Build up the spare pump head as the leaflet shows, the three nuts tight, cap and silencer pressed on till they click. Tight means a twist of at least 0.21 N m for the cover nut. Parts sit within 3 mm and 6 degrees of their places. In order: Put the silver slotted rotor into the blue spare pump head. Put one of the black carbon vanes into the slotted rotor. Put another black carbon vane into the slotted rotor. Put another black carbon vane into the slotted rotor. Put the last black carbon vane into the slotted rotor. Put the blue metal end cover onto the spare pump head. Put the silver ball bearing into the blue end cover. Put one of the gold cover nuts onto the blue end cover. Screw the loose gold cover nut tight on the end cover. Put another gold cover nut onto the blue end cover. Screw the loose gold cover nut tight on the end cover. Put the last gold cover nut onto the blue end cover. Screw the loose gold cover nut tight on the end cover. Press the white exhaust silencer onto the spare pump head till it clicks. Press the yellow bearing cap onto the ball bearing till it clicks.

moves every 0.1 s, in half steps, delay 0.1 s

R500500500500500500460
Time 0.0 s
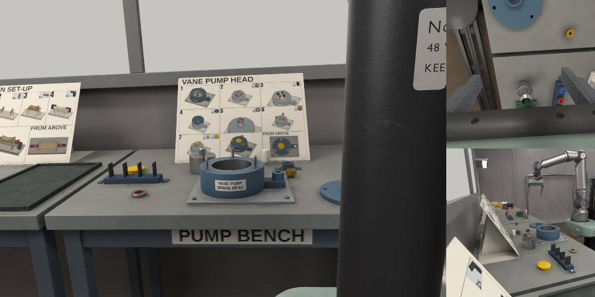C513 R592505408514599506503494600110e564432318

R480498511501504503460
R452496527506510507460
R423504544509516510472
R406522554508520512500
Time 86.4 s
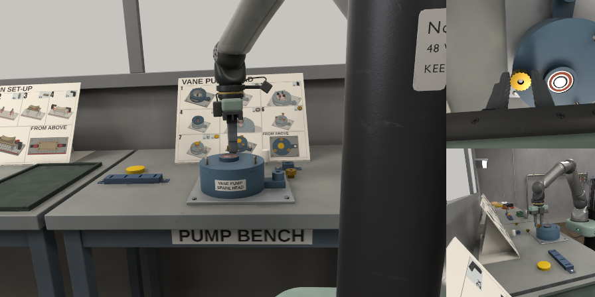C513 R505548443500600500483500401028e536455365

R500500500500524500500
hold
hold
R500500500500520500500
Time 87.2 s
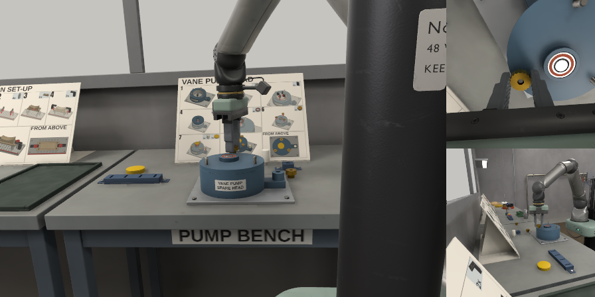C513 R505548443500600500458500409027e534455365

hold
R500500500500502500510
R500500500500502500509
hold
hold
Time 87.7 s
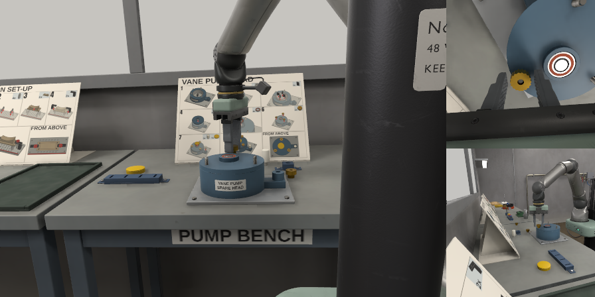C513 R505548443500600500457500410036e534455365

hold
hold
R506476500500494500500
R521456502500484500508
R557466504500460500500
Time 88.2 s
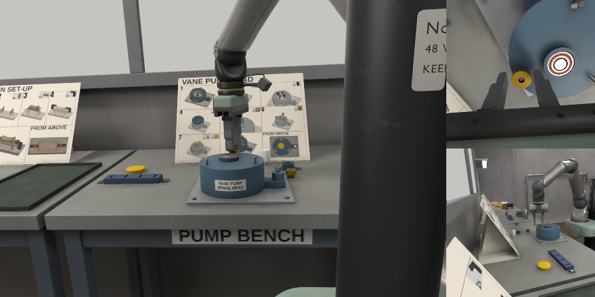C513 R507543443500600500462500408041e536453363

R591490510500434500500
R606510510500422500500
R605522509500422500500
R596536510500428500500
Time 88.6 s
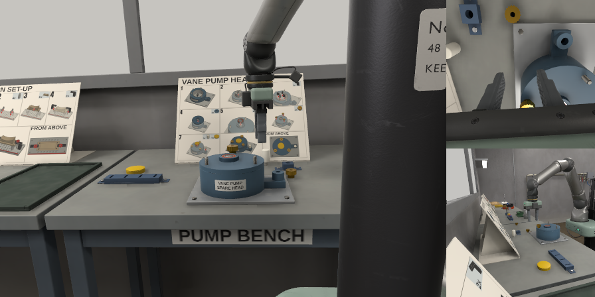C513 R529544445500600500515500401044e548450364

R583548509500438500500
R559558505500454500500
R535562504500472500500
R516552503501488498500
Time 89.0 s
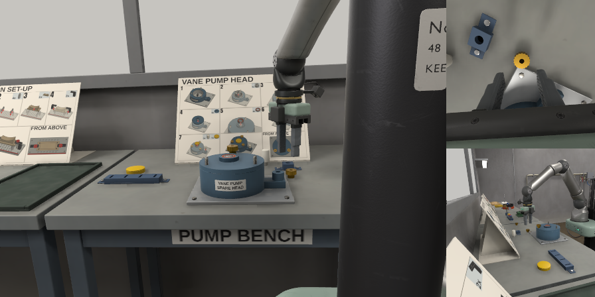C513 R542556447499600500549500413044e555453369

R506536500
R501518498500500500500
hold
hold
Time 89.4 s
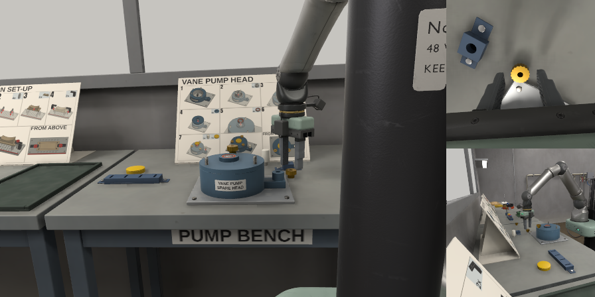C513 R543561447500600500550500414044e555455371

hold
R499512502
R497522501
R498524499
R500516500
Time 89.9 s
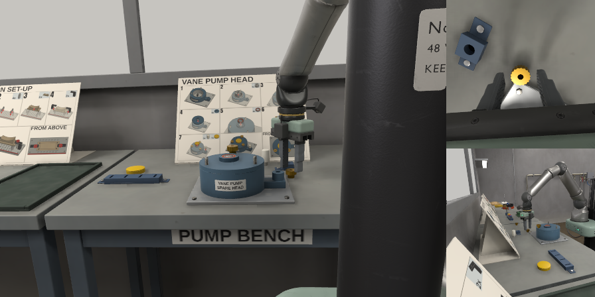C513 R543564447500600500550500414044e554456372

R500510500
hold
hold
R500500500500500500460
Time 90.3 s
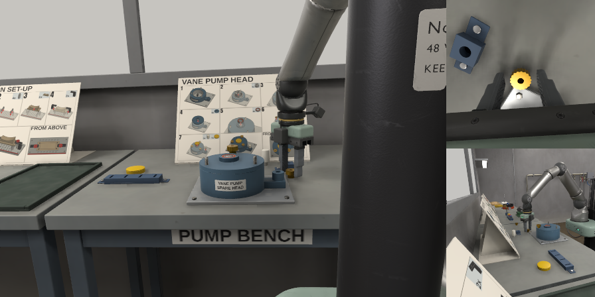C513 R543566447500600500550500414044e554457373

R500500500500500500460
R500500500500500500468
hold
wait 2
R494470493500488500500
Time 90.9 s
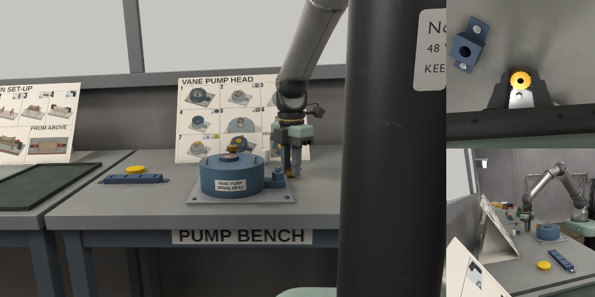C513 R543566447500600500550500414026e554457373

R485440485500472500500
R472430469500446500500
R460438455498424499500
R456446451500412500500e514466456
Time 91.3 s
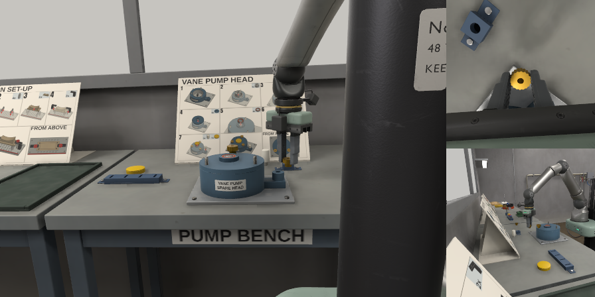C513 R538555442500600500574500433026e555449364

R454452450500410500500e515472459
R456458451498412499500
R454462448498412499500
R454464450500410500500
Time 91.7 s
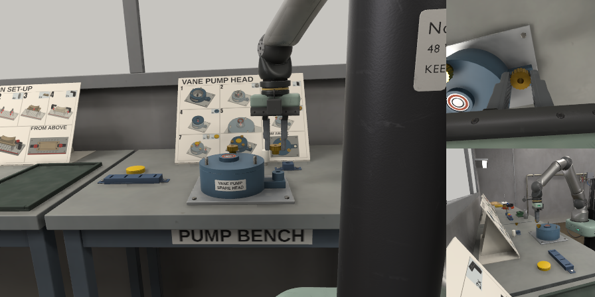C513 R528544431500600500600500495026e558443355

R456468451500412500500
R460478455498422499500
R465490464497434501500
R479510478499460502500
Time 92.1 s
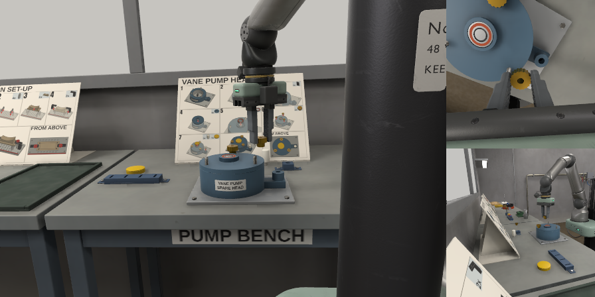C513 R519538420500600500584500555026e558440349

R493524491500484500500
R498520499
hold
hold
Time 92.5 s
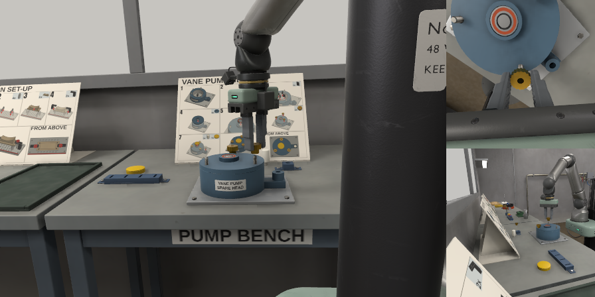C513 R517542419500600500576500565026e558441350

hold
R500508500
R501516498
R500522500
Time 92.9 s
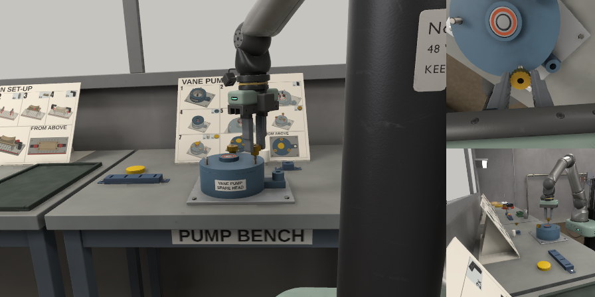C513 R517544418500600500576500565026e558441351

R500522500
R500514500
hold
R501502498
